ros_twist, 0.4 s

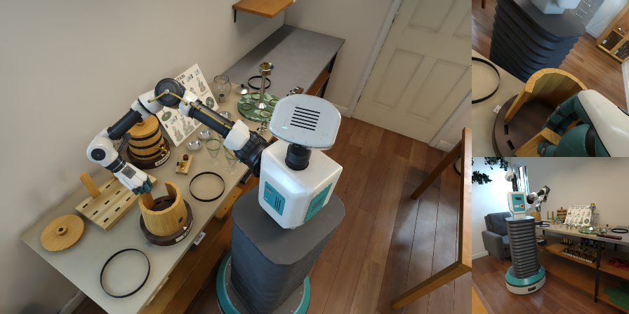R 362 -414 1000, -12 -9 -99, -39 92 -3, 9, tips 16 35 124, 21 59 125, 3 59 125, -10 40 66, -22 39 60. Base. Camera 491 276 1857, -44 -51 -74, -78 63 3

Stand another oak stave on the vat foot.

twist: {linear: {x: -0.002, y: 0.010, z: -0.027}, angular: {x: -0.09, y: -0.01, z: 0.00}}
gripper: {position: 0.000}
thumb: {thumb_x: 0.000, thumb_y: 0.000, thumb_z: 0.000}
index: {index_x: 0.000, index_y: 0.000, index_z: 0.000}
middle: {middle_x: 0.000, middle_y: 0.000, middle_z: 0.000}
ring: {ring_x: 0.000, ring_y: 0.000, ring_z: 0.000}
little: {little_x: 0.000, little_y: 0.000, little_z: 0.000}
cmd_vel: {linear: {x: 0.000, y: 0.000}, angular: {z: 0.000}}
